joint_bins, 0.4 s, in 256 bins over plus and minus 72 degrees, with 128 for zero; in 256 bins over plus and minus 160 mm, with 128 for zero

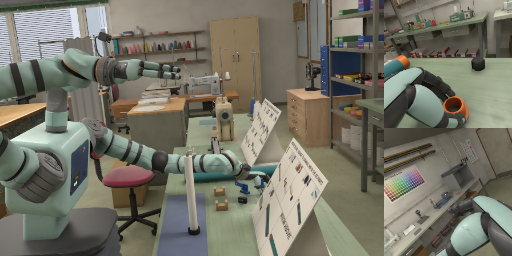R joints 54 146 -9 126 94 -52 169, 442 -326 540, 90 38 -21, 39 -92 3, 81, tips 13 -10 103, 18 89 104, 3 90 105. L joints 59 30 -32 67 31 -71 111, 737 208 25, 42 -32 -85, -71 -70 -8, 28, tips 13 -17 105, 18 -58 106, 3 -58 105. Torso joints 201. Base. Camera 505 -1191 599, -2 98 -21, 100 1 -8

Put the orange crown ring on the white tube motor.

128 128 128 128 128 128 128 255 128 128 128 128 128 128 128 128 128 130 136 132 145 147 116 118 32 128 126 128 128 130 128 128 131 128 128 128 128 128
